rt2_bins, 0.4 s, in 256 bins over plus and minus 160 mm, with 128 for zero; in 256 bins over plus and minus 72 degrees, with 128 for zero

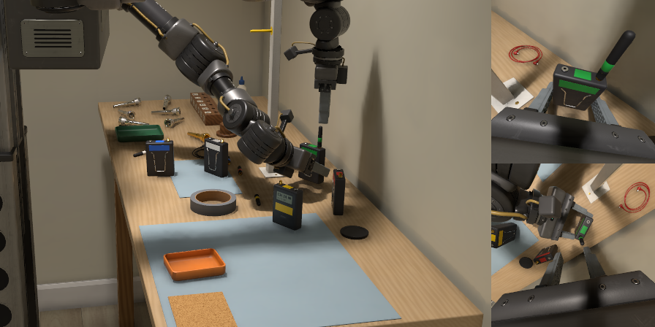R 614 -28 964, -1 1 -100, 25 97 1, 40. L 602 13 824, 68 55 -48, 63 -78 0, 65. Base. Camera 243 -1765 1463, 11 94 -33, 99 -10 2

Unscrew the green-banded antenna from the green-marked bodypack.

0 118 123 104 127 128 127 186 119 109 127 128 128 121 128 128 128 128
